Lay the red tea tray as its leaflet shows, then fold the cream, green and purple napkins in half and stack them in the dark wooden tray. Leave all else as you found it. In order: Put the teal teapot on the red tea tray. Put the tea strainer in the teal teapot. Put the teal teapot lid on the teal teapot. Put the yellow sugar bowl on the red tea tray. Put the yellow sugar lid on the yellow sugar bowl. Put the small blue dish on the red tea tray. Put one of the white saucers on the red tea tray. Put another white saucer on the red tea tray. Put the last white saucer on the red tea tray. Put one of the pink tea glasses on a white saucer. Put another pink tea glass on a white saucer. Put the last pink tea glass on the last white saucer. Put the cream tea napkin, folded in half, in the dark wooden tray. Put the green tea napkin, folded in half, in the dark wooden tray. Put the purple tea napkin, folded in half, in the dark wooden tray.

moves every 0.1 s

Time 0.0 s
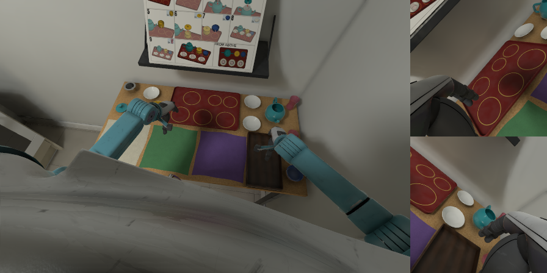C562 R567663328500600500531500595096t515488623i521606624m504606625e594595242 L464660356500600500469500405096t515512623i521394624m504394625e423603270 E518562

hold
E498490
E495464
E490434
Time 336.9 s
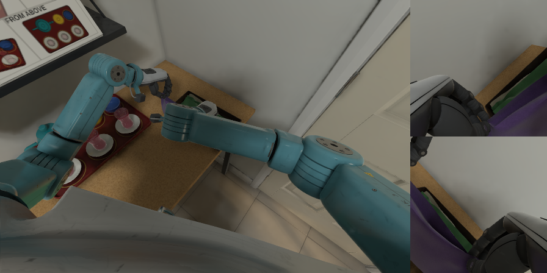C558 R503617334507599512553486584000t516542622i521555625m504556624e555574281 L465615367509599511439514422000t516458622i521444624m504441624e412592285 E515558

hold
hold
hold
hold
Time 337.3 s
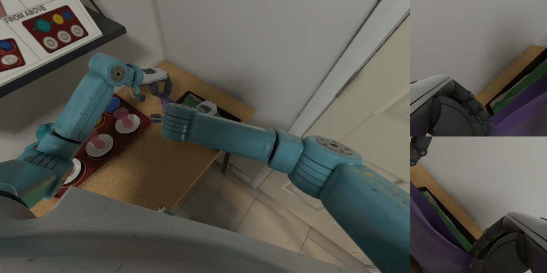C558 R502617334507599512553486584000t516542622i521555625m504556624e554574281 L465615367508599511439514422000t516458622i521444624m504441624e412592284 E515558

hold
hold
hold
hold
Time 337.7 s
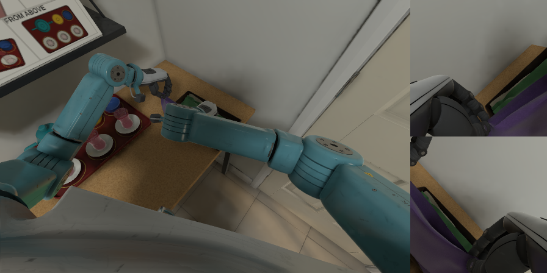C558 R502617334507599512553486584000t516542622i521555625m504556624e554574281 L465615367508599511439514422000t516458622i521444624m504441624e412592284 E515558

hold
hold
hold
hold
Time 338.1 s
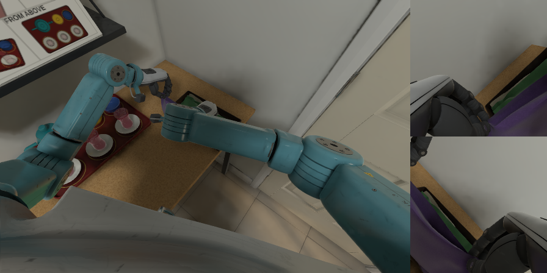C558 R502617334507599512553486584000t516542622i521555625m504556624e554574281 L465615367508599511439514422000t516458622i521444624m504441624e412592284 E515558

R500501500 L500501500
R501504501 L501504501
R502507503 L502507502
R503509504 L504509504499499501500
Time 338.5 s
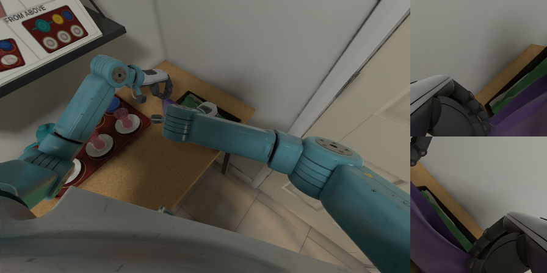C558 R503619335507599512553486584000t516542622i521555625m504556624e554574280 L466617367508599511439514422000t516458622i521444624m504441624e412593284 E515558

R504511504499500500500 L505510505
R505511505499500501500 L505511506
R505511506499500501500 L505511506499500501500
R506511507 L506511507
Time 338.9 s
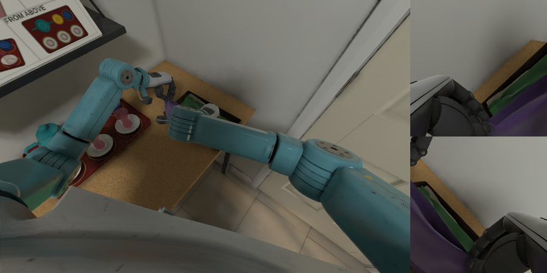C558 R505623337506599510553488584000t516542622i521555625m504556624e555576280 L468621370507599510439512421000t516458622i521444624m504441624e415593286 E515558

R506511508499500501500 L507510508499500501500
R507510508 L507509509
R507508509499500501500 L507509509499500500500
R507508509 L507508509
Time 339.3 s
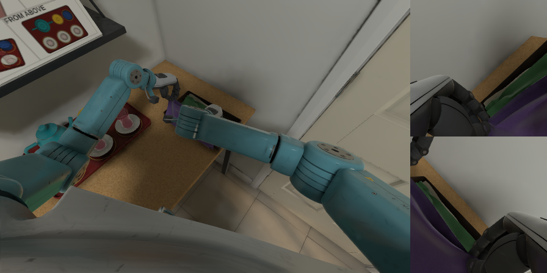C558 R507628340505599509553490584000t516542622i521555625m504556624e556576279 L471626373506599508439510421000t516458622i521444624m504441624e420593289 E515558

R508508509499500501500 L507508509499500501500
R508508509 L508508509
R508507510499500501500 L508508509499500501500
R507507510498499501500 L508507510
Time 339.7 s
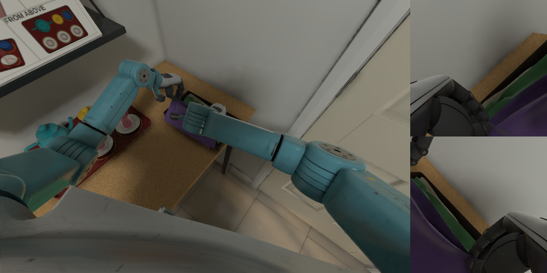C558 R511631344504600507553492584000t516542622i521555625m504556624e557576279 L474629377505600506439508421000t516458622i521444624m504441624e424592293 E515558

R507507510 L508507510
R508507510499500501500 L508507510500499501500
R508506510 L508507510499499501500
R508506510499500501500 L507507510
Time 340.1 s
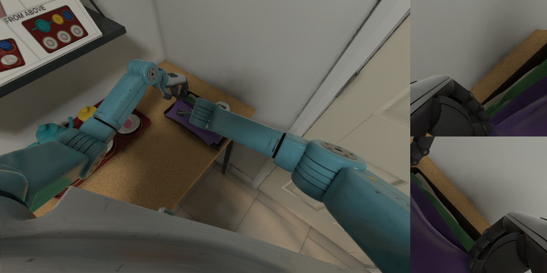C558 R514634349503600505553494585000t516542622i521555625m504556624e557576279 L477632382504600505440506420000t516458622i521444624m504441624e430591296 E515558

R507507509499500501500 L507507510
R507507509499500501500 L508508509500500501500
R507507509499500501500 L507508508499500501500
R507507509499500501500 L507507508
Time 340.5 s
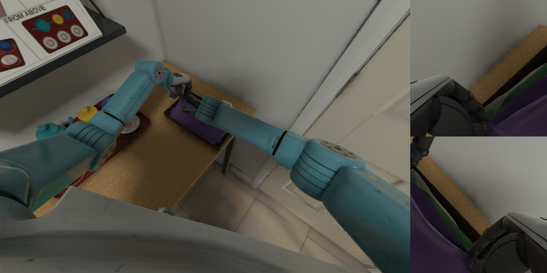C558 R517637352502600503553497585000t516542622i521555625m504556624e556575280 L481636386503600504440505420000t516458622i521444624m504441624e435588300 E515558

R506507508499500501500 L506507507
R505506506499500501500 L506506506500500501500
R505506505499500500500 L504506505
R504505505499500500500 L504504506
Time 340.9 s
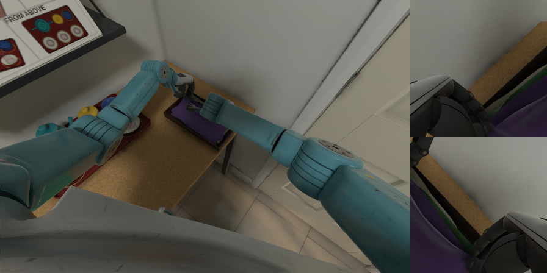C558 R520640355501600501553499585000t516542622i521555625m504556624e554575280 L483638388502600503440504420000t516458622i521444624m504441624e439586303 E515558

R503504505 L503504504
L502502502
L501501501500500500500
hold
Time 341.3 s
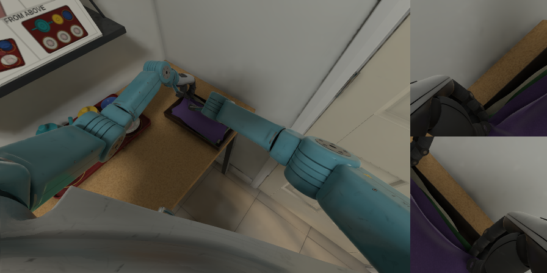C558 R520641357500600500553499585000t516542622i521555625m504556624e553574280 L484640390502600503440504420000t516458622i521444624m504441624e441585304 E515558

hold
L499500500
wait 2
R499501499 L499500499
hold
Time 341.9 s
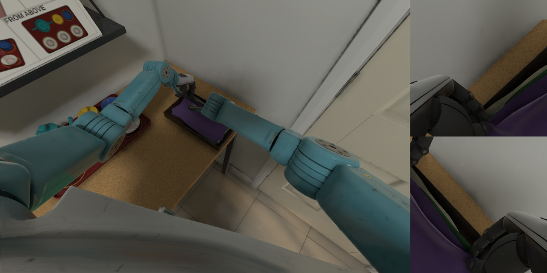C558 R520641356500600501553499585000t516542622i521555625m504556624e553574280 L484640389502600503440504420000t516458622i521444624m504441624e440585304 E515558

L499500500
hold
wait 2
R499501499
R499502498501500500500
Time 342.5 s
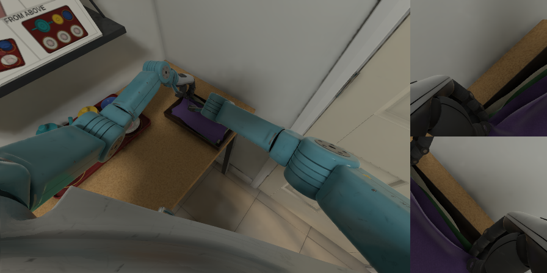C558 R520642356500600501553499585000t516542622i521555625m504556624e553575280 L483640389502600503440504420000t516458622i521444624m504441624e440585304 E515558

R498503497
R498503497501500499500
R497502497501500499500
R497501497501500499500e501499501
